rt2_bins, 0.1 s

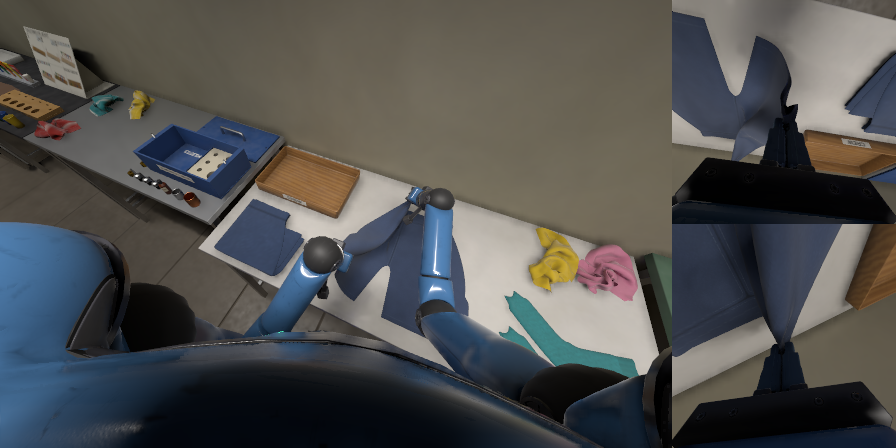R 678 -186 142, 63 11 -77, 24 91 33, 6. L 365 49 200, 38 -10 -92, 26 97 0, 7. Base. Head 10 58. Camera 98 12 824, 52 9 -85, 17 -99 0

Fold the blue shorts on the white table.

0 127 125 129 133 126 128 236 128 126 130 127 124 127 234 128 128 128 128 128
